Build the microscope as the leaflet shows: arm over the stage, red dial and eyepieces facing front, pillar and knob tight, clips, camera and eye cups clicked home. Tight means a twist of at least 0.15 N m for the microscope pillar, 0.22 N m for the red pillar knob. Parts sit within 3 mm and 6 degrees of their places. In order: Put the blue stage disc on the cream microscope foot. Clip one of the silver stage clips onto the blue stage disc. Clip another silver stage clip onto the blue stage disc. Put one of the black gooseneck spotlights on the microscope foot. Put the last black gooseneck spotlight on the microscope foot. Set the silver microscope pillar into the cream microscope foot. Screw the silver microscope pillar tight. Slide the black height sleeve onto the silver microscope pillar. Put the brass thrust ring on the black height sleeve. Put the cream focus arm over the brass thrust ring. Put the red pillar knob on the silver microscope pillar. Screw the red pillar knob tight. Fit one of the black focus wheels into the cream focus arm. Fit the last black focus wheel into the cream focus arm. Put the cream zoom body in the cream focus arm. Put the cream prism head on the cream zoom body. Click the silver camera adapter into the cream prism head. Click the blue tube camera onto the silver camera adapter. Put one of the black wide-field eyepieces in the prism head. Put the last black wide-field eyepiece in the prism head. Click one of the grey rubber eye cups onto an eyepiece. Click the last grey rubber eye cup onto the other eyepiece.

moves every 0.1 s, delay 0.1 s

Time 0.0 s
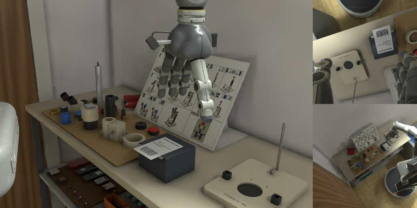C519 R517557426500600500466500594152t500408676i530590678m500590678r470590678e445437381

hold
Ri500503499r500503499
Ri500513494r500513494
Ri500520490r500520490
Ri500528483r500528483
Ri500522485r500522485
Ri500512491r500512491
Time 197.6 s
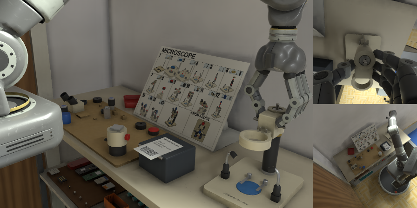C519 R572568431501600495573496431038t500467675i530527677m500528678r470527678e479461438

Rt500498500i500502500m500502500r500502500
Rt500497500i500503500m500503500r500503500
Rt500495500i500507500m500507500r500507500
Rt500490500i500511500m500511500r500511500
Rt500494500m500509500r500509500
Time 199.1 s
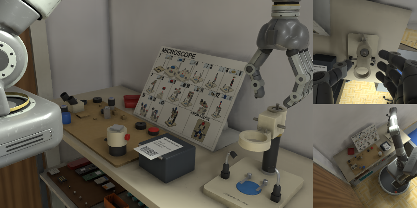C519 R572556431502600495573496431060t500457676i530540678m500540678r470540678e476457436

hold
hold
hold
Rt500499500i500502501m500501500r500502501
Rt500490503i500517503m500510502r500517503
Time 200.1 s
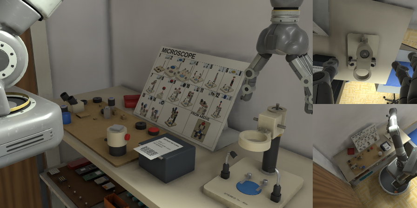C519 R572558431501600495573496431143t500417679i530613666m500583680r470613666e477458437

Rt500494498i500508493r500507494
Rr500503497
R499496501t500504499m500494500
R497485503500501500500t500511499m500488500
R490479509500503500500m500488500
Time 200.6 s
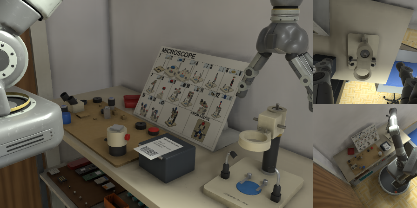C519 R571556432501600495572496431151t500411677i530624657m500586679r470621661e476458437

R477489521500506500500t500509499m500489500
R466504531500508500500t500508499m500489499
R462514536500509500500t500508500m500489500
R461519536501509500500t500507500m500489500
R461520535501509500500t500507500m500488500
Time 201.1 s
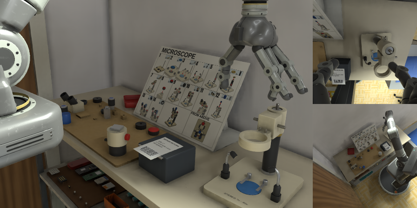C519 R556556446501600496562496422119t500425676i530624657m500567678r470620661e465452441

R461520535500510500500t500507500m500488500
R461520535500510500500t500508500m500488500
R461521535500509500500t500509500m500488500
R462520535501509500500t500509500m500488500
R462520535501509500500t500509500m500488500
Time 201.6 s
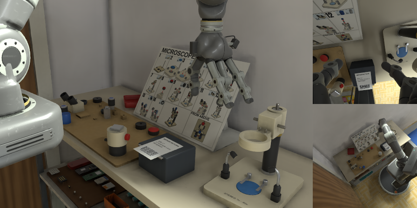C519 R534567466501600496547496412090t500436676i530624657m500549678r470620661e451449449

R461520535501509501500t500510500m500489500e477505518
R461520536500509501500t500510500m500495500e477507519
R462520536500509500500t500510500m500495500e478506517
R462521535501509500500t500511500e478507516
R462521534501509500500t500511500m500498500
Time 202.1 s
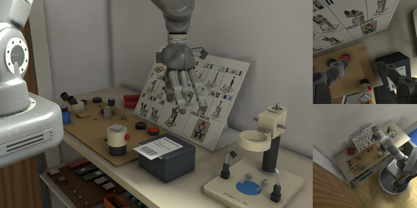C519 R513579486501600497530497405065t500449676i530624657m500538678r470620661e438452458

R465523531501509500500t500507500m500499500
R472526525501507500500t500508498i500499502m500486496r500503498
R481528517500504500500t500505500i500501500m500499500r500504496
R490526509500502500500t500509498i500498502m500490498r500503497
R496520504t500502501i500499500m500507502r500503497
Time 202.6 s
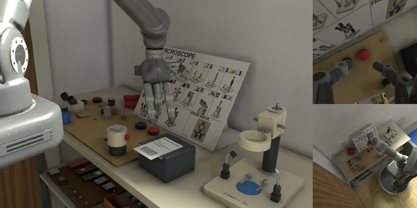C519 R498593499500600497517497402047t500460676i530625657m500530677r470622659e429459468

R500510500501500500500i500500499
Ri500502498
Rt500499500
Ri500501500
R500504500
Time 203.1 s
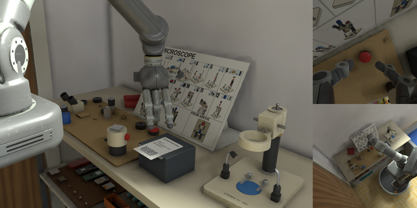C519 R497597500500600497517497401051t500462676i530625656m500535678r470625657e430462470

R502516500
R503526501
R502525500
R500518500
R500508499
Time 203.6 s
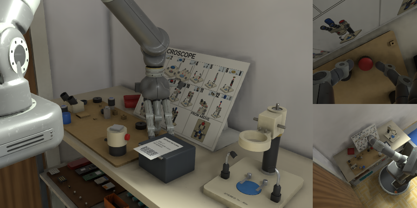C519 R498607500500600497517497401051t500461676i530625657m500536678r470625657e433467474

hold
hold
hold
Rt500505500m500495500
R500500500
Rt500505500m500495500
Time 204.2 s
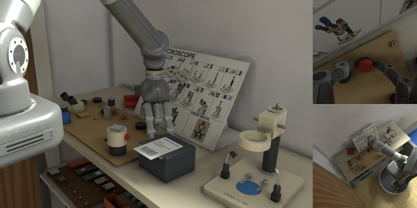C519 R498608500500600497517497401047t500463676i530625657m500534678r470625657e434468475

Rt500505500m500495500
Rt500505500m500495500
Rt500505500m500494500
Rt500505500m500494500
Rt500502500m500497499
Rt500506498i500497502m500489496r500496504
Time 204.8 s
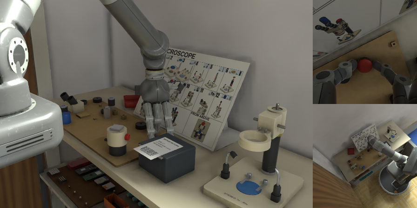C519 R498608500500600498517497401034t500470676i530625657m500527679r470625657e434468475

Rt500511496i500493506m500482493r500493506
Rt500514495i500493506m500479492r500493506
Ri500492506m500479493r500492506
Ri500492506r500492506
Ri500492506r500492506
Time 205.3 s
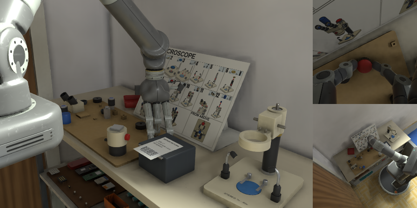C519 R498608500500600497517497401031t500471675i530617663m500526678r470617663e434468475

Rt500513496i500492505r500492505
R500497500i500492505r500492505
R500487500i500492505r500492505
R502475498500499500500i500492504r500492505
R508463493500496500500
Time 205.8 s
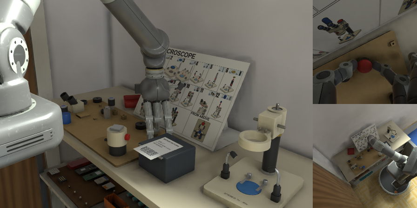C519 R498606500501600497517497401031t500471675i530605671m500526678r470605671e433467474

R516457487500493500500
R525459479500489501500i500495502
R533465473500485501500
R538470469500483500500
R539473468499482500500
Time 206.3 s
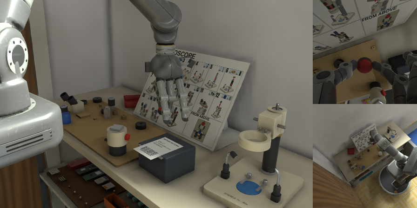C519 R509585491501600498534498406031t500471675i530596675m500526678r470599675e437455462

R539474467499482500500
R540474468500482500500
R540474467500483500500
R540474467500483500500
R539474468500482500500
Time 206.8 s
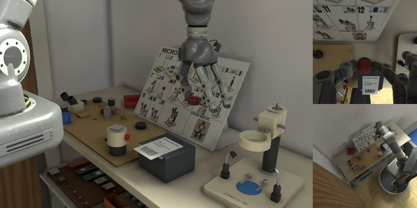C519 R531570473502600499564498423031t500471675i530595676m500526678r470599675e449449449

R539473467500482500500
R539473467499482500500
R540474468499482500500
R539475468500482500500
R540475467500482500500
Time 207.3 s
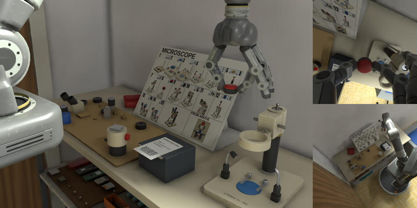C519 R553555455502600499587498450031t500471675i530595676m500526678r470599675e461449439

R540475467500482500500
R537483469500483499500
R529503475500487499500
R520520483500491500500
R510526493
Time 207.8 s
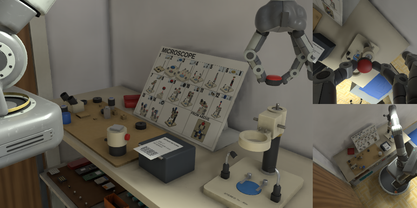C519 R573546438502600500598498480031t500471675i530595676m500526678r470599675e475454431

R503521498500499499500
R499510500
hold
hold
hold
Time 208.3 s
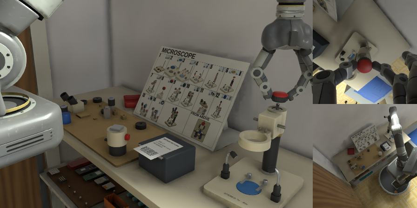C519 R575555436502600500599498484031t500471675i530595676m500526678r470599675e479457431

R499501500
R498503499501500499500
R498504499
R499504499
R499506500
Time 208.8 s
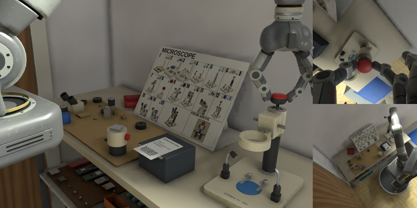C519 R575556435503600501599497484031t500471675i530595676m500526678r470599675e479457431

R500506500
R500505500
R500505500
hold
R499501499
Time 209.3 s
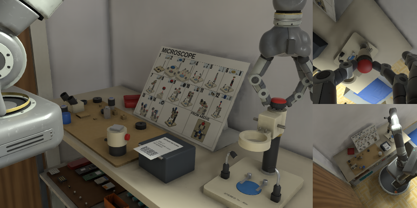C519 R575559435503600501599497484031t500471675i530595676m500526678r470599675e479458431

hold
hold
R499501499500516500500t500516495i500501500m500474490r500501499
R500501499500532500500t500525490i500502499m500460482r500502499
R499501499500543500500t500529488m500455477r500500499e498508519
R499501499500549500500t500530487i500499500m500454476r500499500
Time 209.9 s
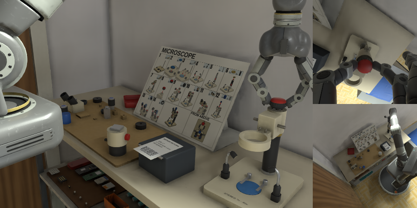C519 R575559435503600500588497453030t500472675i530596676m500526678r470601674e479458433

R499500499500552500500r500498501
R499500499500553500500t500529488r500496502
R499500499500553500500
R498500499500552500500
R498501499500552501500
